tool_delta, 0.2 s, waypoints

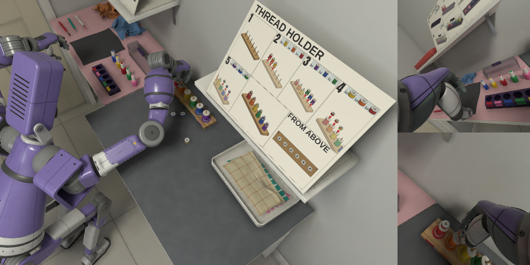R -83 987 968, 2 100 3, 73 -4 69, 12, tips 15 33 125, 21 60 125, 4 60 125, -13 55 122. L -597 879 1022, 16 94 30, -44 34 -83, 40, tips 15 -19 124, 21 -74 126, 4 -74 125, -13 -74 122. Base. Camera 1081, 0 83 56, 100 0 0

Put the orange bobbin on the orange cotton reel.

R500500504500500500488t500512497i500493498m501495498r500500500 L500500500500500500499t500500500i500501500m500501500r500500500 B500500500
